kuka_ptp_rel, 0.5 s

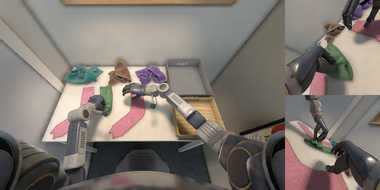R joints 21 32 -64 59 107 -45 -91, 494 89 865, 12 56 -82, 17 80 57, 50, tips 15 14 125, 21 79 126, 4 79 125, -13 80 122, -27 82 110. L joints -22 -13 33 103 23 -47 -22, 442 253 838, 17 -2 -98, -98 9 -18, 2, tips 15 -34 126, 22 -51 126, 4 -52 126, -13 -48 122, -28 -49 109. Torso joints 661. Base. Head 0 58. Camera 102 0 1508, 53 0 -85, 0 -100 0

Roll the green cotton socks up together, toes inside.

R: GRIP(50.1)
L: PTP_REL {A1 0.18, A2 1.29, A3 0.08, A4 0.89, A5 -2.32, A6 -3.52, A7 1.64}
L: GRIP(0.0)
L: SET_middle({middle_x 0.6, middle_y 0.2, middle_z -0.9})
